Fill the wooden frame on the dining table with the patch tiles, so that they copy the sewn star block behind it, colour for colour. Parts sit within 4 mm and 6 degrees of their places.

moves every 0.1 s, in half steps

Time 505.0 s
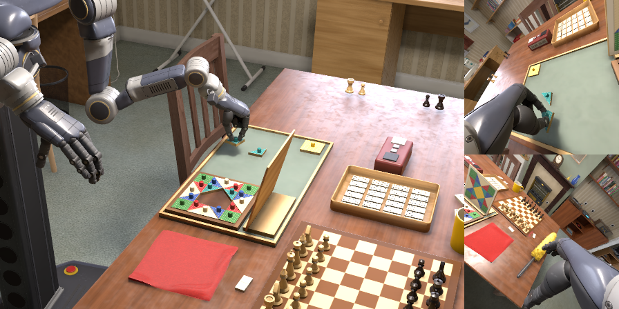C530 R427668516500600500597500475096t515488623i521606624m504606625r487607622l472604602e356678527 L508740678500600500401500485001t515465625i516443626m506456565r490460559l479460553e412720686

L486496434498536499500r500499499
L486500434498536499500
L485500435500536500500
L482500436500536500500
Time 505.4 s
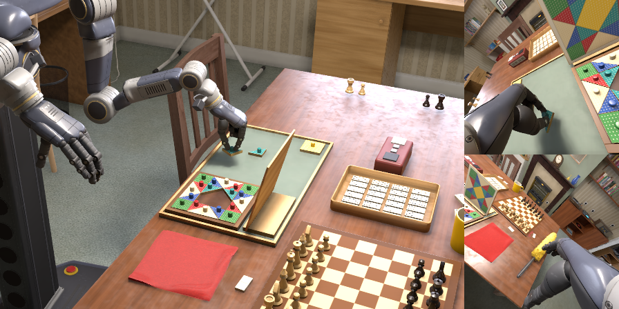C530 R427668516500600500597500475096t515488623i521606624m504606625r487607622l472604602e356678527 L505740663500600500401500513001t515465625i516443626m506456565r490459558l479460553e411720687

L481498435498536499500
L481500435498536499500
L480500436500536500500
L477500437499536502500
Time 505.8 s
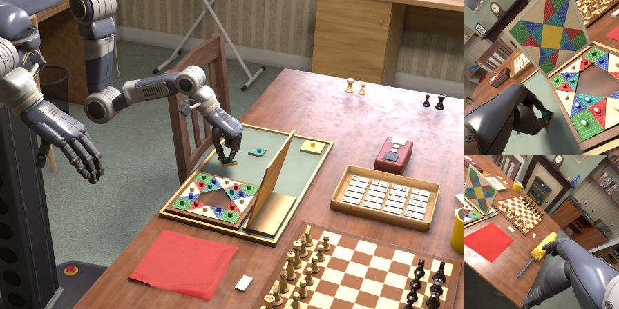C530 R427668516500600500597500475096t515488623i521606624m504606625r487607622l472604602e356678527 L501740648500600501408500539001t515465625i516443626m506456565r490459558l479460553e412720687

L475500436499536502500
L474498438498536499500
L474498438498536499500e505498484
L473498439500536500500
